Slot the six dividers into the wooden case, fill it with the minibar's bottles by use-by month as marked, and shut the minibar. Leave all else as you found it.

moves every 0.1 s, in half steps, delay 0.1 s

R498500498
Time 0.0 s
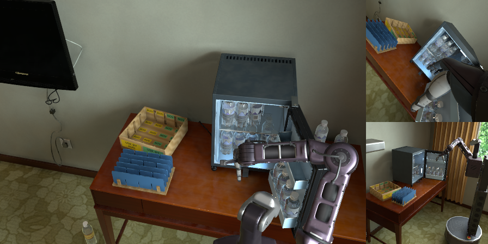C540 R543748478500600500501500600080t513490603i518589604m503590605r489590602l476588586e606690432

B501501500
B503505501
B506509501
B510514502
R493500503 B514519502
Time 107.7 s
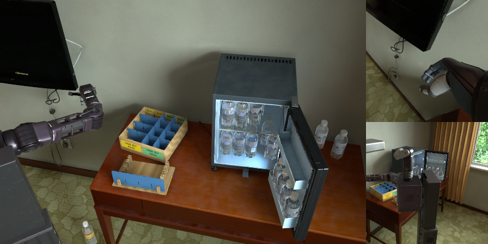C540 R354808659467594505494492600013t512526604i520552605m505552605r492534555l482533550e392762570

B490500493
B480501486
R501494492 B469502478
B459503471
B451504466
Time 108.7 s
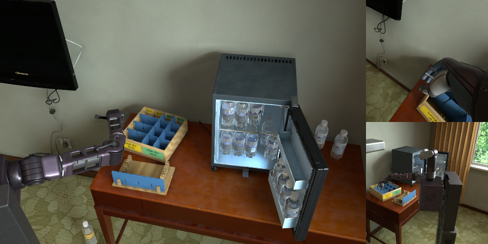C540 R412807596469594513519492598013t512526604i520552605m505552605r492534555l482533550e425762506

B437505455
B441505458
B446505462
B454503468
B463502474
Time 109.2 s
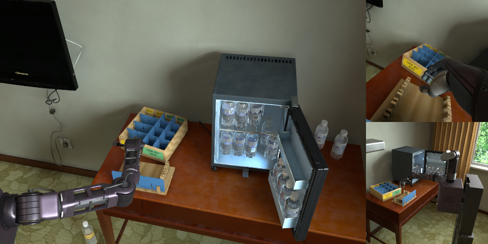C540 R438807552472594518532492594013t512526604i520552605m505552605r492534555l482533550e439762459

B473502480
B483501487
B493500495
hold
hold
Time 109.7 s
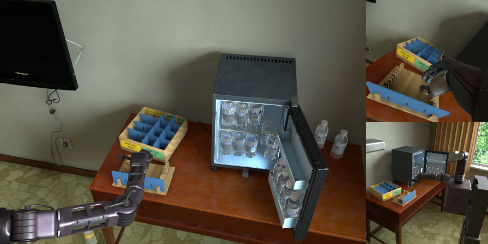C540 R443808543472594519536492593013t512526604i520552605m505552605r492534555l482533550e441762447

hold
hold
hold
hold
hold
R499514494500496500500
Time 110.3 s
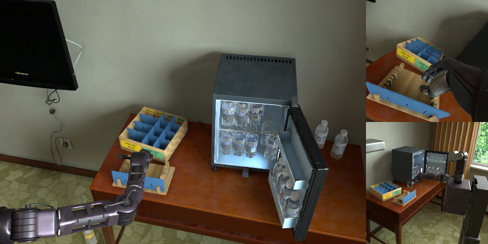C540 R443808543472594518535492593013t512526604i520552605m505552605r492534555l482533550e441762447

R498532486500494500500
R499542482500492500500
R499542480500492500500
R499540482500492500500
R499540484500492500500
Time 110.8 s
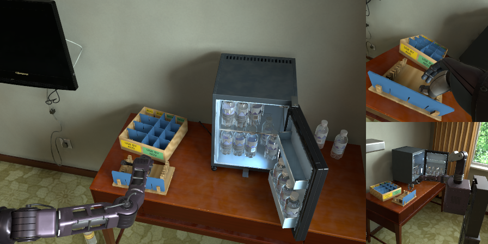C540 R443817539471594516529492595013t512526604i520552605m505552605r492534555l482533550e441765444

R500536490
R499530494
R496526497
R496524499
R498514500
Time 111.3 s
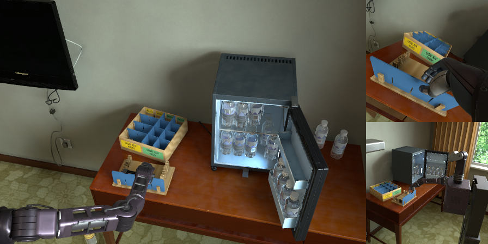C540 R443826538470594516527492596013t512526604i520552605m505552605r492534555l482533550e439769445

R498504500
hold
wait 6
R498496500t500504500i500495500m500496500
R498498502
Rt500504500i500494500m500496500
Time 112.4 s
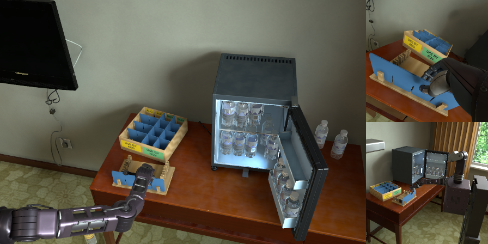C540 R443826538470594516527492596007t512529604i520548606m505549605r492534555l482533550e439770445

Rt500504500i500494500m500495500
Rt500504500
Rt500504500i500496499m500495500
Rt500503499i499496499m500499500
Rt501508497i499495498m500498498r500500498l500500499
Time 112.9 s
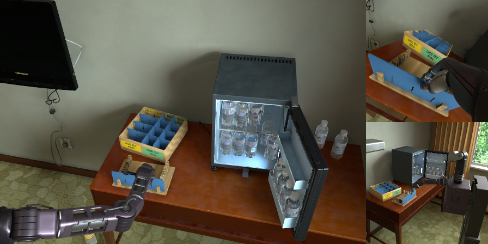C540 R443826538470594516527492596000t513532605i520543606m506544605r492534555l482533550e439770445

Rt502512495i498493497m499496497l501500498
Rr500500497
Rt501512496i498492498m499495498l501500498
Rr500500498l500500498
Rr500500498l500500498
hold
Rr500500498l500500498
hold
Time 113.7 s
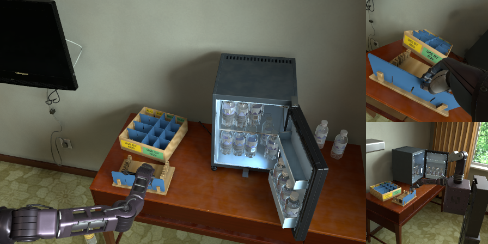C540 R443827538470594516527492596000t513532604i521543606m505544605r492533550l482533545e439770445

Rr500501498l500501498
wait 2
R498476498r499501499l500501499
R498452498
R498436500
R496428499500498500500
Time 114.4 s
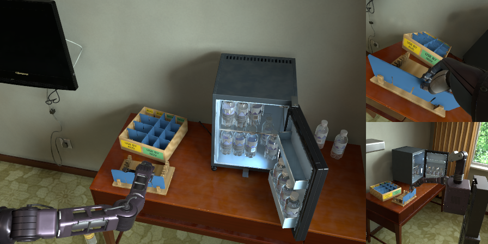C540 R443819538471594516527492596000t512532604i521543606m505544605r491535548l482535543e441766444

R496414499r500501499l500501500
R498404498500500500500
R508412487500508500500
R518430475500518500500
R528462464500528500500
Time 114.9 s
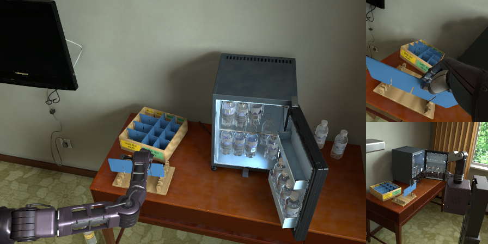C540 R445798536472594518533492594000t512532604i521542606m505544605r491536547l482535543e446754439

R536486455500534500500
R539498452500536500500
R541498452502538502500
R539498452502538502500
R541500452500538500500
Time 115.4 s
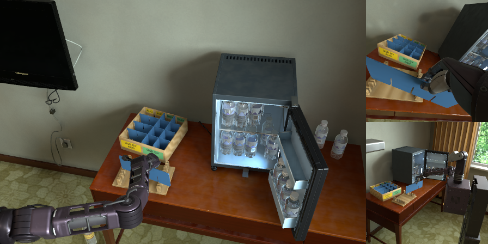C540 R457796523479594527563492577000t512532604i521542606m505544605r491536547l482535543e449739429

R541500452500538500500t502513495i497493497m500495497
R541500452500538500500
R539500452500538500500
R539498452500540500500
R540498454502540500500
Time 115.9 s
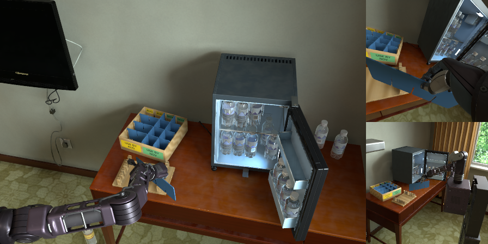C540 R469796511490594533586491551000t512532604i520543606m505544605r491536547l482535543e449728424

R540500454502538500500
R540500454500538500500
R538500454500538500500
R538498454500538500500
R540500454500538500500
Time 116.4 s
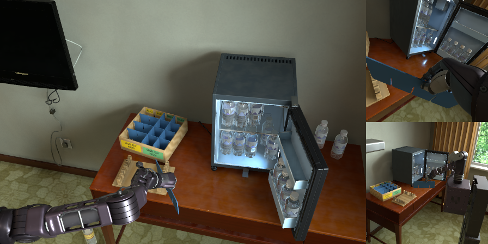C540 R479797501500594535597491522000t512532604i520543606m505544605r491536547l482535543e449724421

R540500454500538500500
R540498454500538500500
R538498454500538500500
R540498456500538500500
R540500454500538498500
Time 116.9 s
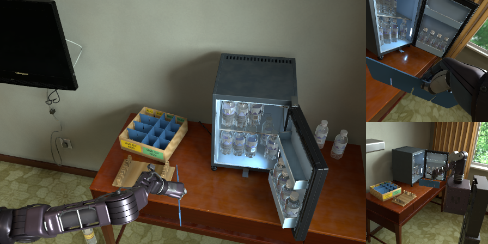C540 R492797487513593534599492485000t512532604i520543606m505544605r491536547l482535543e448722420

R540500454500538498500
R540498456500538500500
R540498456500538500500
R540500456500538500500
R540500456500538500500
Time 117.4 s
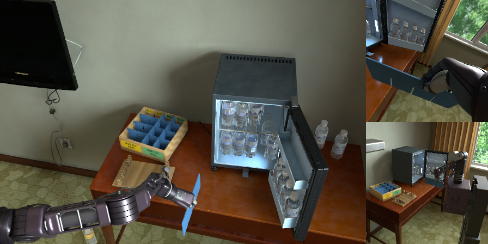C540 R502797477522593529589492456000t512532604i520543606m505544605r491536547l482535543e449723420

R538500456500538500500
R540498456500538498500
R540498456500538498500
R537498460500536500500
R530498468500528500500
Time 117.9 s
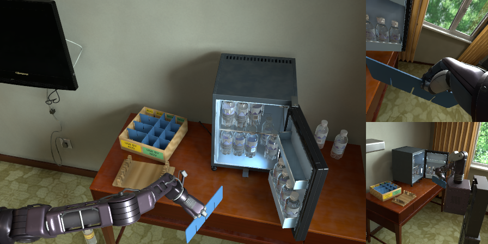C540 R514797464531593519568493427000t512532604i520543606m505544605r491536547l482535543e449728422

R520498477500520500500
R508498487
hold
hold
R498498500500502498500
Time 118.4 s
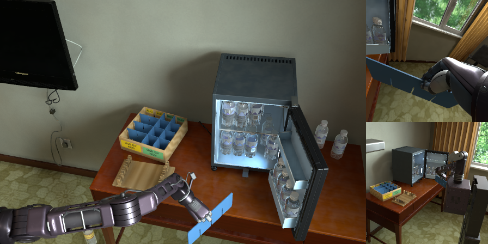C540 R516797462532593517563493423000t512532604i520543606m505544605r491536547l482535543e449730423

hold
hold
hold
B502500502
B510500508
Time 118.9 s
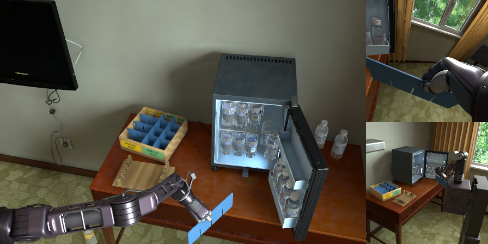C540 R516797463533593518563493422000t512532604i520543606m505544605r491536547l482535543e449730424

B520501515
B530502524
B539503531
B548503538
B554504543
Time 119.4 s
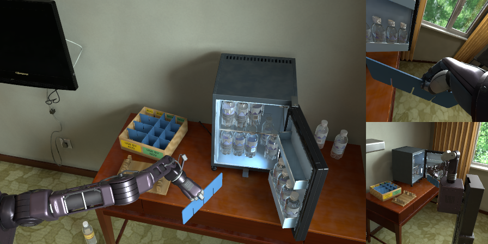C540 R504797504530593521571493430000t512532604i520543606m505544605r491536547l482535543e444730453

B559504547
B563505550
B566506553
B566506553
B564505551
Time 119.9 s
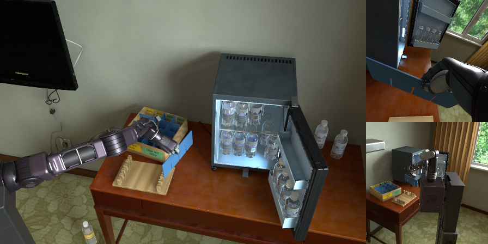C540 R473797571526593526583492445000t512532604i520543606m505544605r491536547l482535543e424730508

B561505549
B557504546
B552504541
B544503534
B535502528
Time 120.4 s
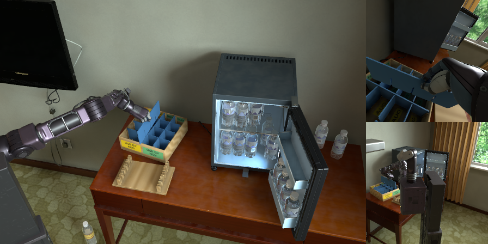C540 R439797619522593530591492459000t512532604i520543606m505544605r491536547l482535543e400730551

B525501521
B515501513
hold
hold
hold
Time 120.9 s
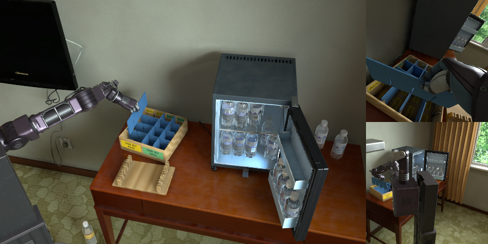C540 R432797627520593531592492462000t512532604i520543606m505544605r491536547l482535543e392730561

hold
hold
hold
hold
hold
R508500499500506500500
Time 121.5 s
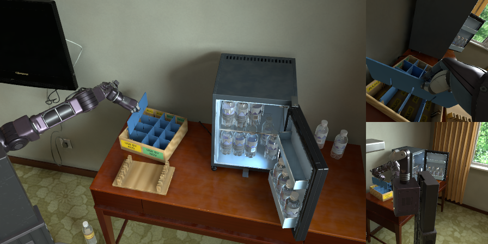C540 R432797627520593531592493462000t512532604i520543606m505544605r491536547l482535543e392730561

R516506501500514500500
R514520500500512500500
R508528501500508500500
R502520498
hold
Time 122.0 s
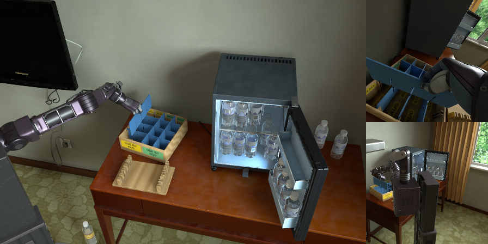C540 R435802627522593529589493455000t512532604i520543606m505544605r491536547l482535543e391736564

hold
hold
hold
R498500498502504500500
R498502498502508500500
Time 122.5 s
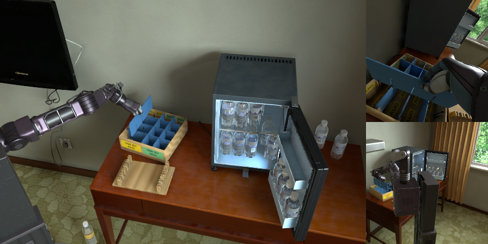C540 R435802627523593529588493453000t512532604i520543606m505544605r491536547l482535543e391736564

R498502498502510500500
R498502498502510500500
R498510500
R498518500
R498524500
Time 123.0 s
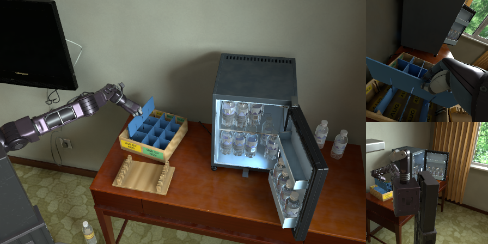C540 R436805627524593529585494448000t512532604i520543606m505544605r491536547l482535543e390740565

R498524498
R498524498
R498520498
R498512498
hold
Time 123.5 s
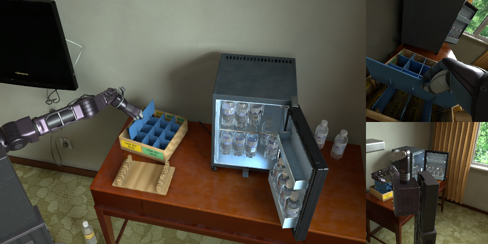C540 R436811627524593529585494448000t512533604i520543606m505544605r491536547l482535543e389744566

hold
hold
R496514499
R496530499
R498538500
R498538500
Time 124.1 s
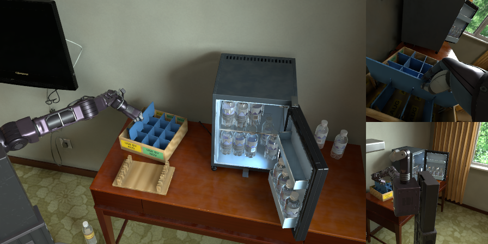C540 R436815627524593529585494448000t512533604i520543606m505544605r491536547l482535543e388748567

R496538497
R496536497
R498532498
R498528498
R496522497t503513495i498494498
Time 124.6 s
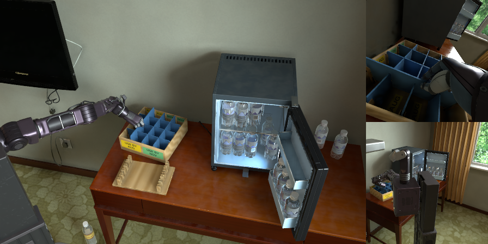C540 R436825627524593529585494448000t512533604i520543606m505544605r491536547l482535543e385756569

R496516497
R498508498
hold
hold
Rt502510497i499494498m500495498
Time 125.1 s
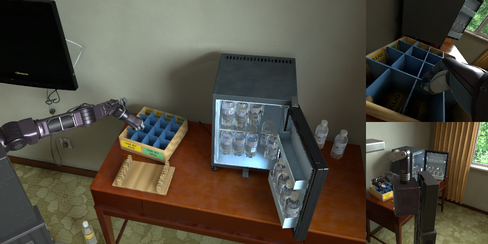C540 R436828627524593529585494448000t512532604i520543606m505544605r491536547l482535543e384758569

Rt501503499i500498499m500498499
Rt500499500i500501500m500501500
Rt500497500i500504501m500504500
Rt500496499i500508501m500506500
Rt500487499i499517499m500513500r500500503l500498502
Rt500489500i500516499r500499503l500499502
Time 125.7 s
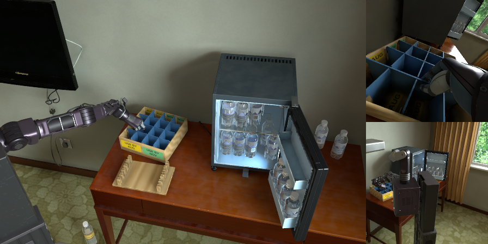C540 R436828627524593529585494448012t512526604i519549607m505552605r491536548l482535543e384758569

Rt500494500i500509498r500498506l500499503
Ri501504499r500500503
Rr500500503l501498503
Ri501500500l501499503
Rr500500502l501499502
Rl500500502
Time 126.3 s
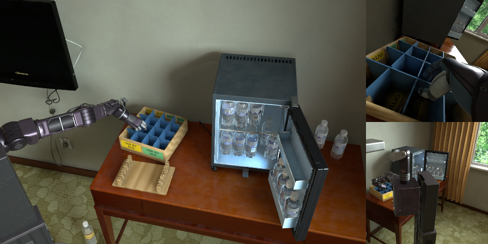C540 R436828627524593529585494448026t512520604i520559605m505559605r492535554l482532549e384758569

R496496499r500500501
R496494499r500499501
R498482498
R498468498
R498452498
R496442497
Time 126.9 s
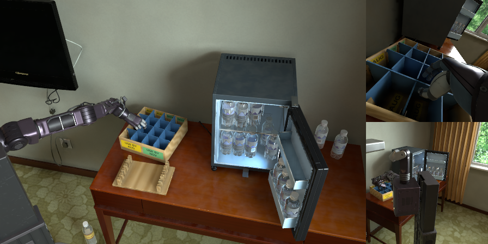C540 R436822627524593529585494448026t512520604i520559605m505559605r492534555l482533550e386753568

R496444497
R498454498
R498474498
R498488500
hold
